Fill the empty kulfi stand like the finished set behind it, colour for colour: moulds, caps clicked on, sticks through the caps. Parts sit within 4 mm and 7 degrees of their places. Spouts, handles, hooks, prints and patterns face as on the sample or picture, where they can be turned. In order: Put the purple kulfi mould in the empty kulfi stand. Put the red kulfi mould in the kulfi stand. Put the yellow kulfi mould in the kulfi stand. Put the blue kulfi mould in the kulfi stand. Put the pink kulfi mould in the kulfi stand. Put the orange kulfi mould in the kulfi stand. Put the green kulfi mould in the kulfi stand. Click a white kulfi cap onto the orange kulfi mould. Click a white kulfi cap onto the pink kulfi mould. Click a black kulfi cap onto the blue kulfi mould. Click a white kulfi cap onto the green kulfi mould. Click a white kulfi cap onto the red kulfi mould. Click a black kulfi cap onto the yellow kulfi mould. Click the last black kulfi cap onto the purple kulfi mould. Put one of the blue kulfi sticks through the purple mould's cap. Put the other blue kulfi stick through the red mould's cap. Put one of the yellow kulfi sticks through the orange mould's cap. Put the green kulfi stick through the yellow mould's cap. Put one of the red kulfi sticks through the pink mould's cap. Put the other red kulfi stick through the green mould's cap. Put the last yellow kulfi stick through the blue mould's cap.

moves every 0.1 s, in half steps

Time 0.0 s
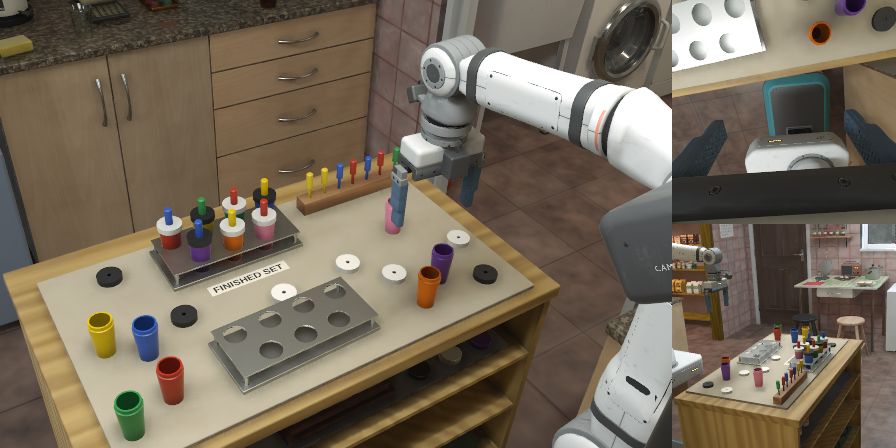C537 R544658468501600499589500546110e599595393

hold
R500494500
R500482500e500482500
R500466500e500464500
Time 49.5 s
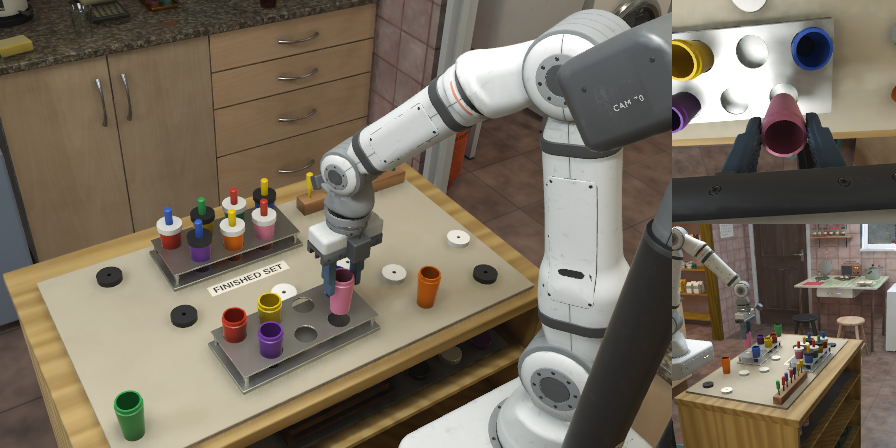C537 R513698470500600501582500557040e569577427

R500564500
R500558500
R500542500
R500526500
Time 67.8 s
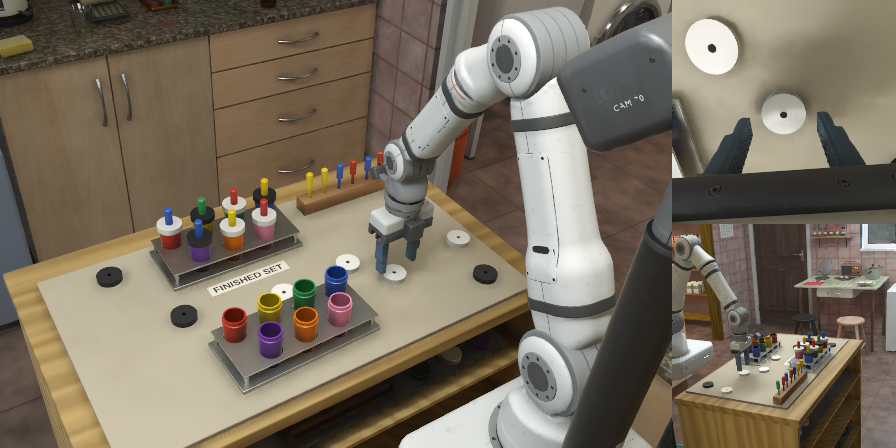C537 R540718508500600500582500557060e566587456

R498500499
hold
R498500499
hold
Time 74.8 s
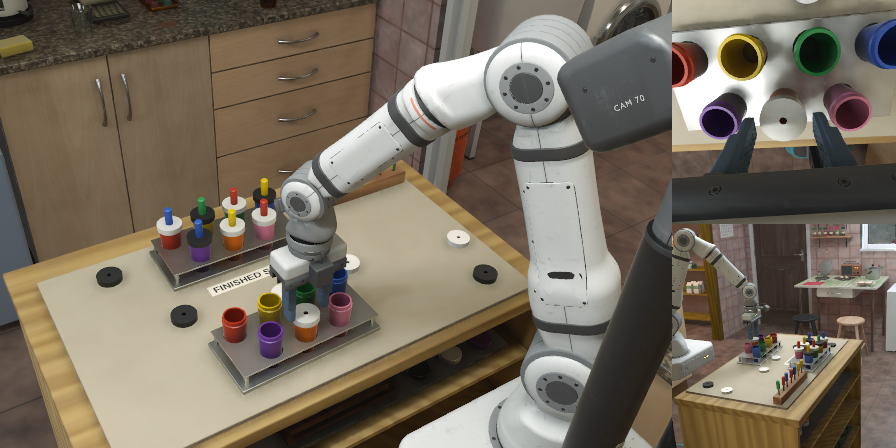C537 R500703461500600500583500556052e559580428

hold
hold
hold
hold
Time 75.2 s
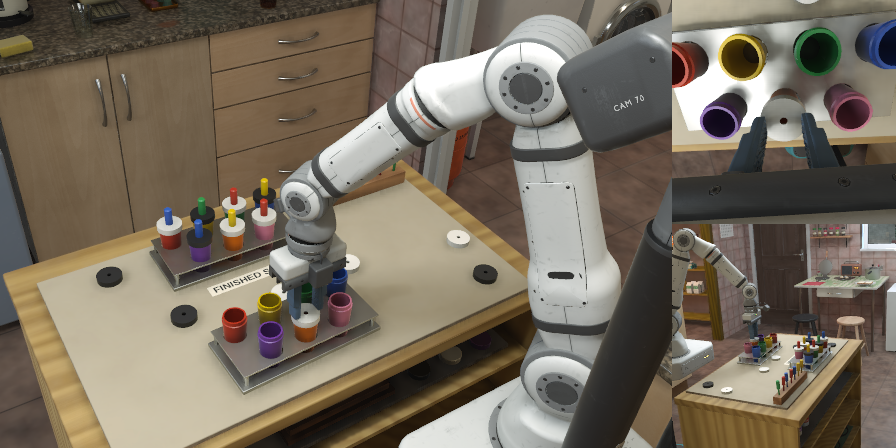C537 R499703461500600500583500556030e559580428

hold
R500504500
R500510500
R500514500
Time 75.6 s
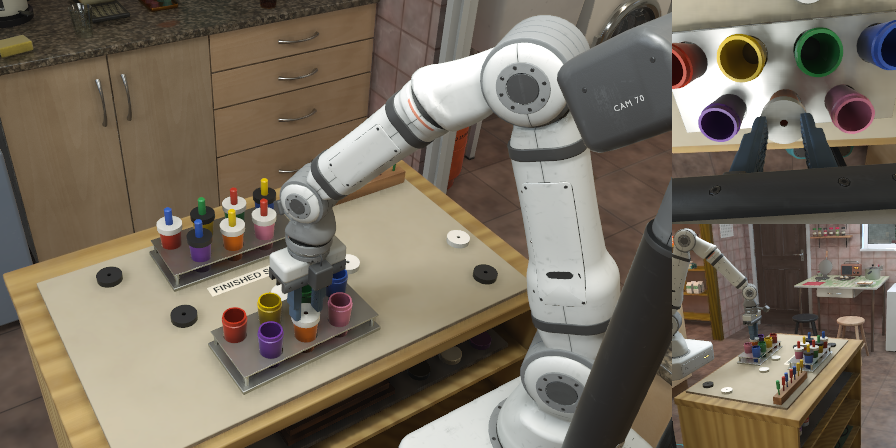C537 R499705461500600500583500556030e558580429

R501516498
R503524499
R503530499
R500532500
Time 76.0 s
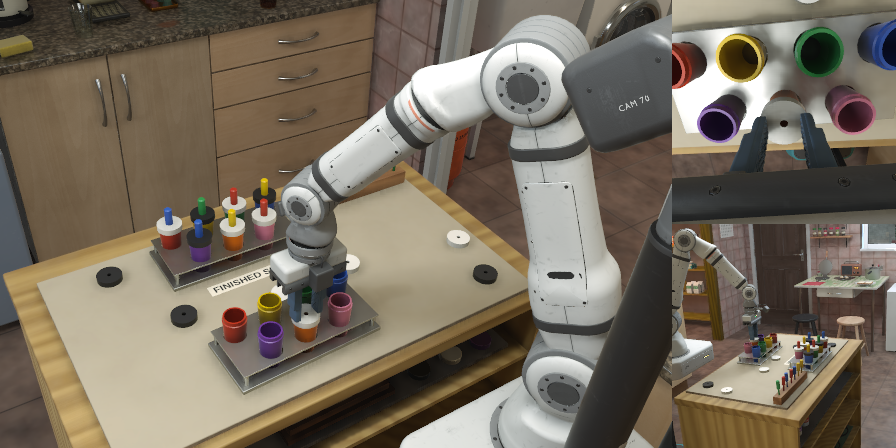C537 R499705461499600501583500556030e557580429

R500534500
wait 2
R500514500
R502498501
R508482507
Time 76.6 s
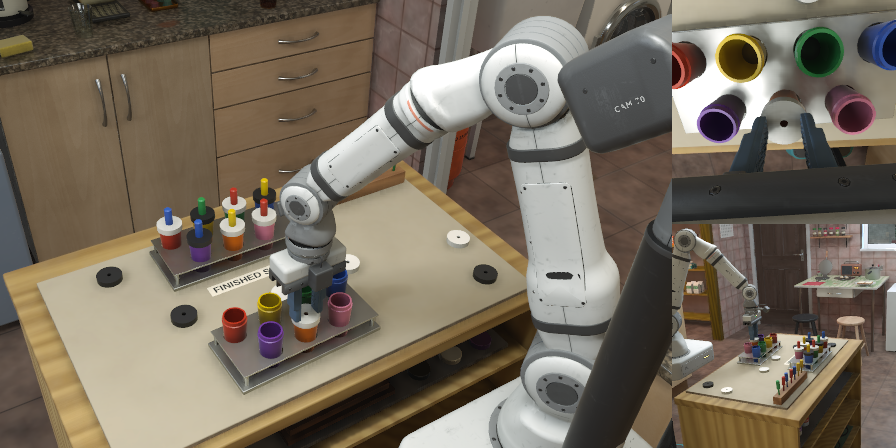C537 R499705461500600500583500556030e558581429

R517470517
R538470537
R556482558500500500530
R572494574
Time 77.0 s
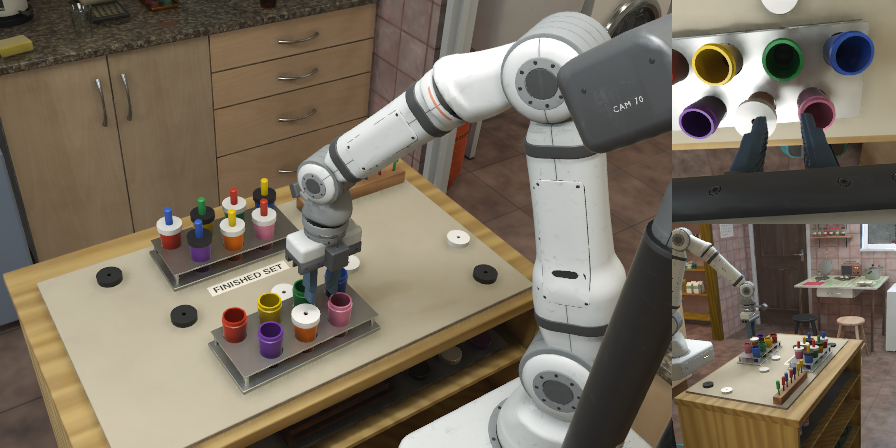C537 R507700469500600500583500557030e564579429

R577500578
R578506580
R578510580
R578512580
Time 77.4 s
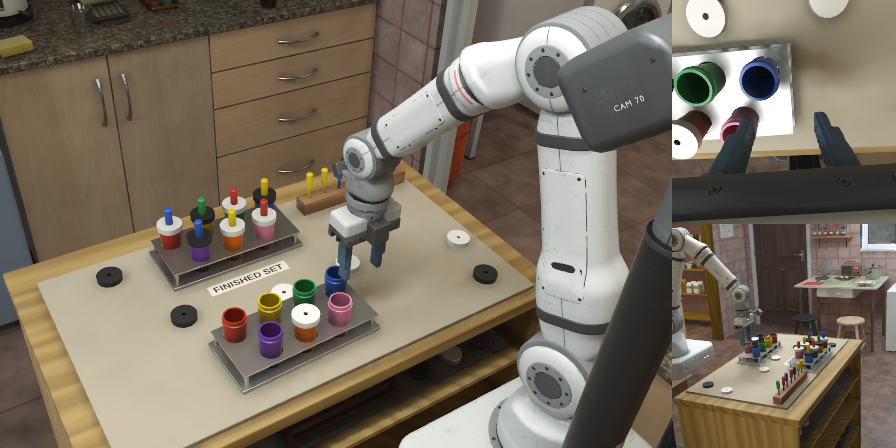C537 R521700483499600499583501556055e569579434

R578514580
R578516580
R578518580
R576518580501500496500
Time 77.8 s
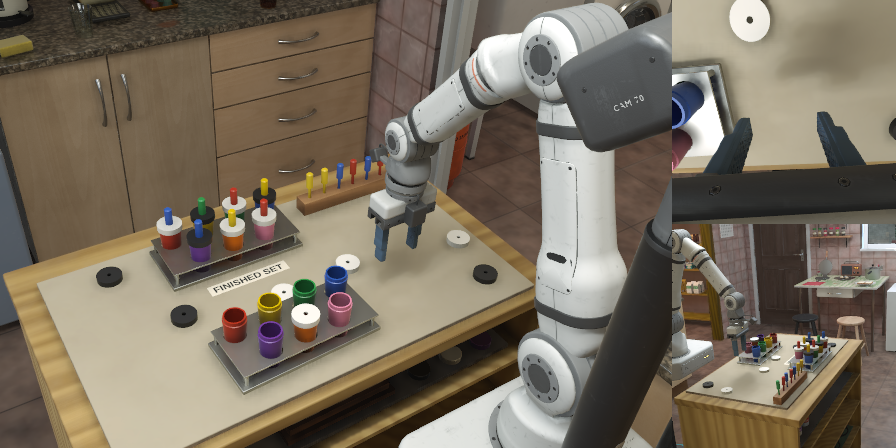C537 R538703500499600499583501556060e571580443

R576518580
R576520580
R578522580
R578522580
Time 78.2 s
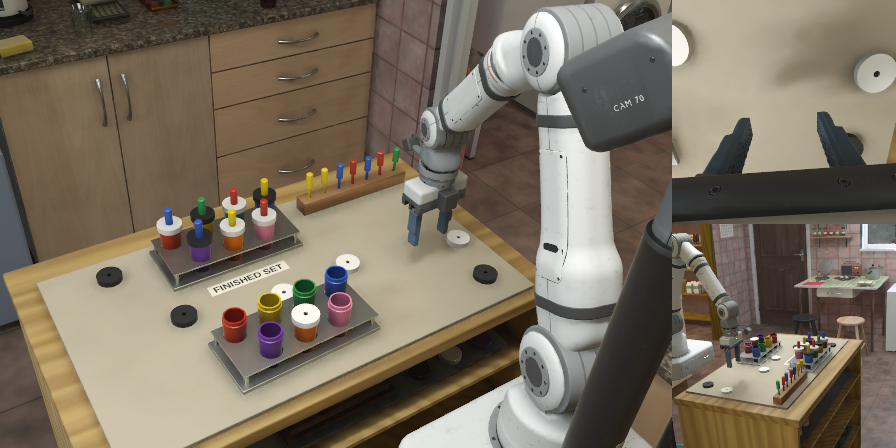C537 R556708518500600499583501556060e575584454

R575524577
R572528574
R565532567
R545532547
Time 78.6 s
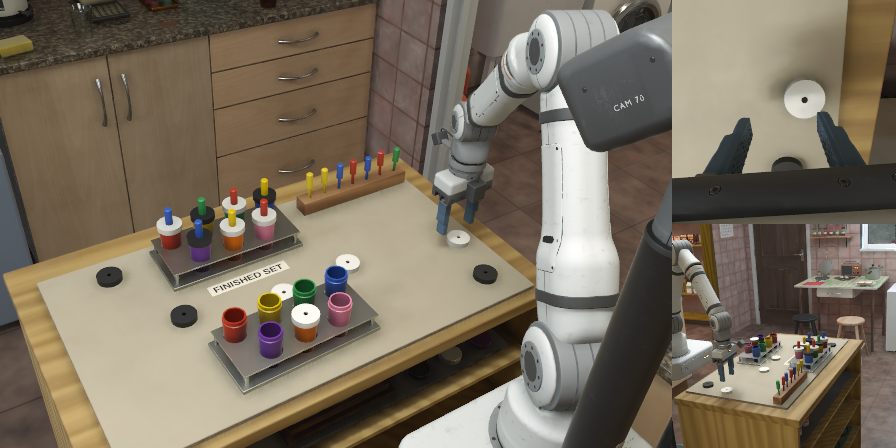C537 R571714534500600499583501556060e580591467

R523530525
R507518509
hold
hold
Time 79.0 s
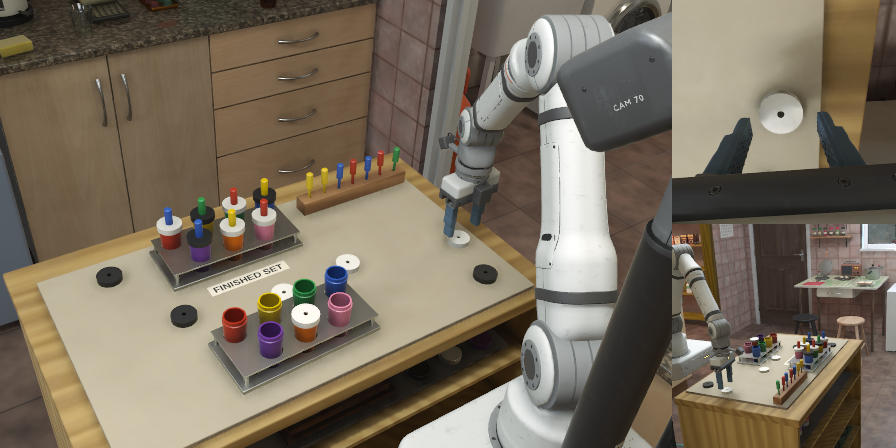C537 R574718537500600500583500556060e581594471

hold
R500500500
R500502500
R498516499
R495530496
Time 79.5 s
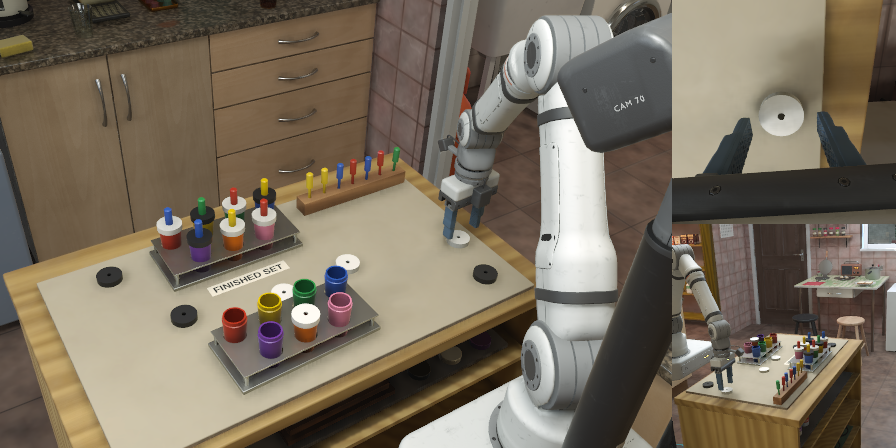C537 R574720537500600500583500556060e581594472

R494534498
R498526499500500500460
R500514500502500501460
R500506500502500501460
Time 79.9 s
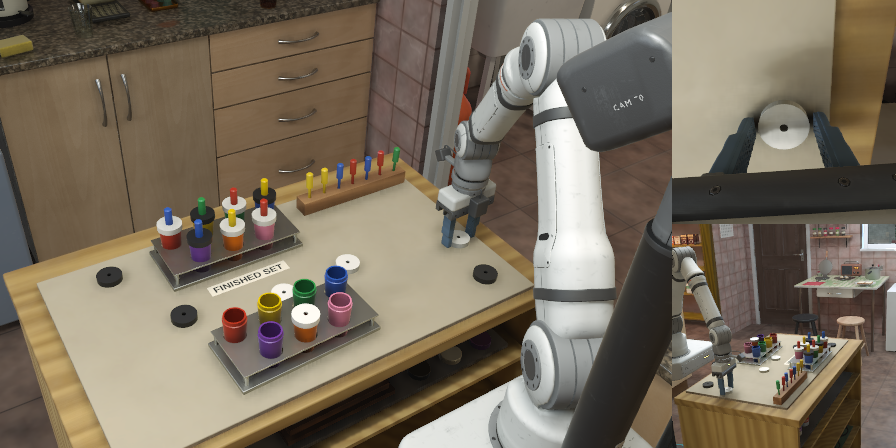C537 R574725537500600500583500556049e580596475

R501502498500500500460
R500500500500500500460
R500500500500500500490
R500500500500500500490
R500500500500500500490
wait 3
R497490497
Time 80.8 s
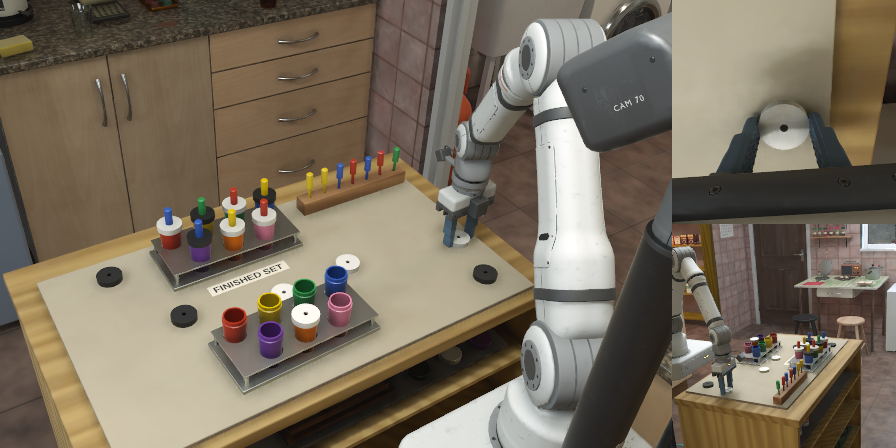C537 R574725537500600500583500556045e580596475

R493482491
R476476472
R457474453
R442470437
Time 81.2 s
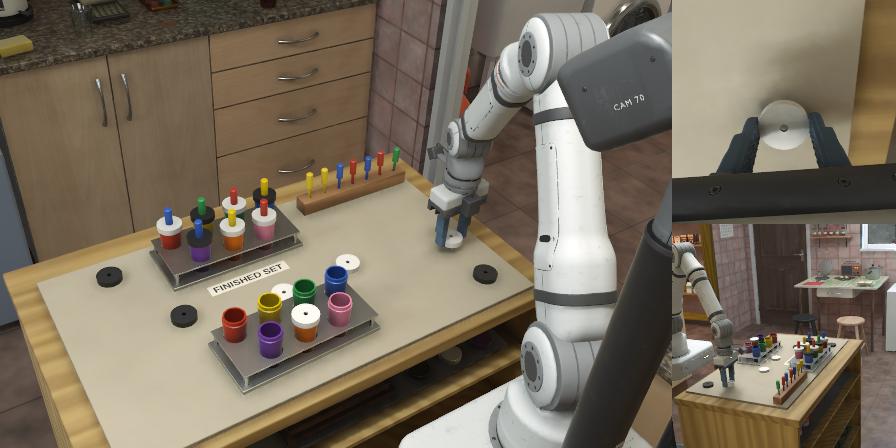C537 R567720530500600501583499556045e578592469

R432466427
R429464424
R429464424497500501500
R429464424
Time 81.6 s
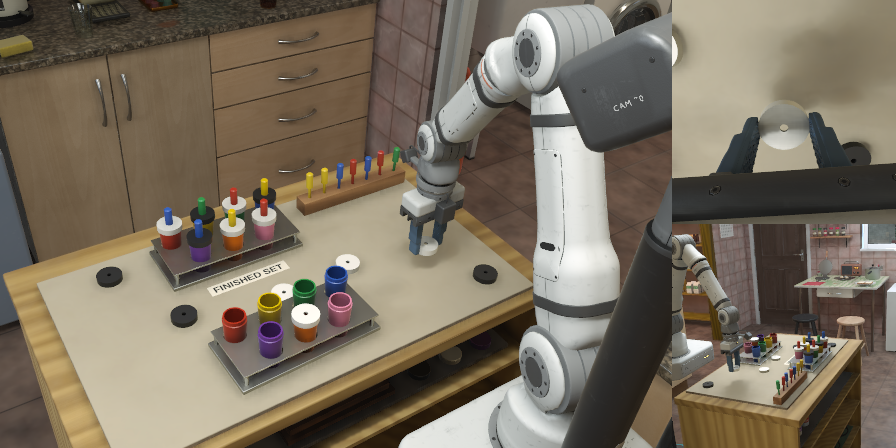C537 R552712514500600500583500556045e573585456

R429462424
R430462422
R430462422
R429464424
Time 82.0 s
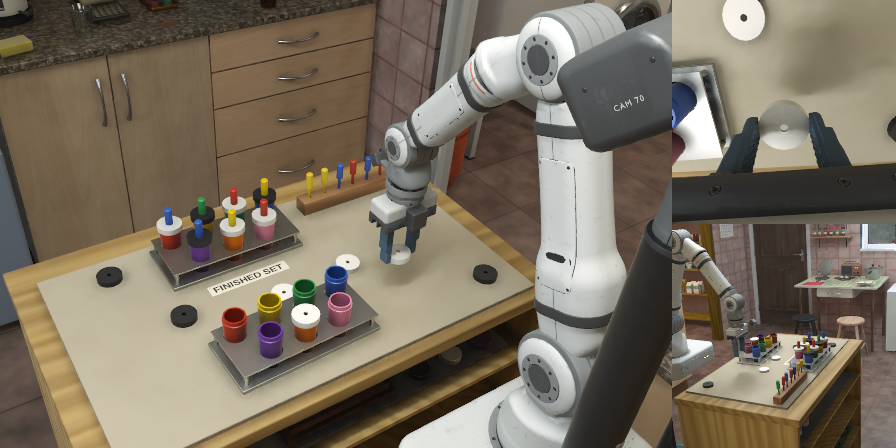C537 R537704498500600501583499556045e571580442

R429466424
R427468424
R427472424
R429480424
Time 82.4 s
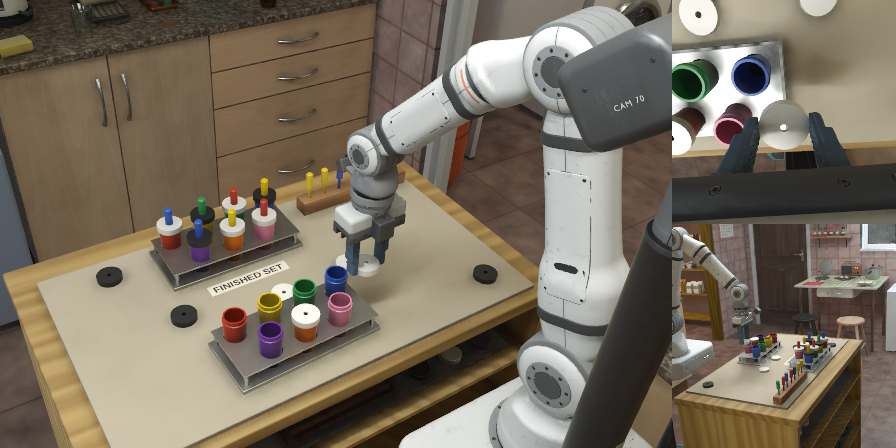C537 R523698484501600501583499556045e570578431

R433490430
R450502449
R468510470
R485508488
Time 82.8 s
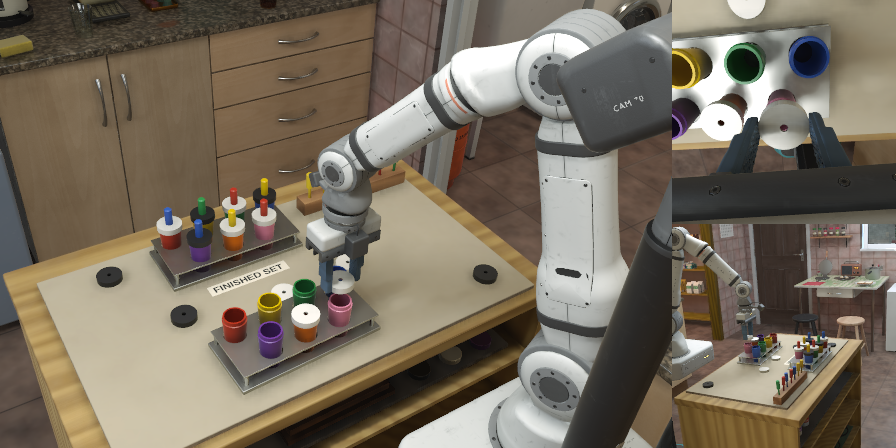C537 R512699472501600500583499556045e567578429

R495502496
hold
hold
R504514495499500502500
R507526492501500503500
